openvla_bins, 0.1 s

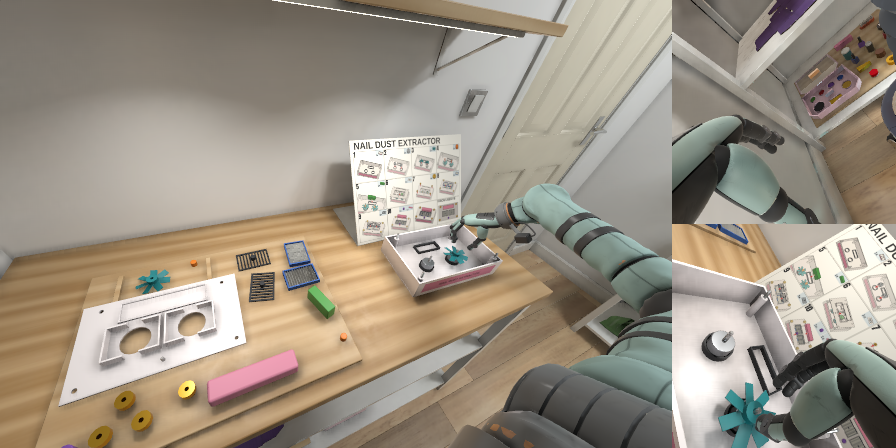R 348 51 693, -11 76 64, -77 -48 43, 29, tips 13 18 104, 18 60 105, 3 60 105. L -350 825 291, -11 77 63, 59 56 -58, 81, tips 13 10 103, 18 -89 104, 3 -89 105. Base. Head -37 31. Camera 1324, 11 -76 -63

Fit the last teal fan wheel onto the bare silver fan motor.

129 122 124 128 128 128 96 128 128 128 128 128 128 128 128 128 128 128 128 128 128 128 255 128 128 128 128 128 128 128 128 128 128 128 128 128 128
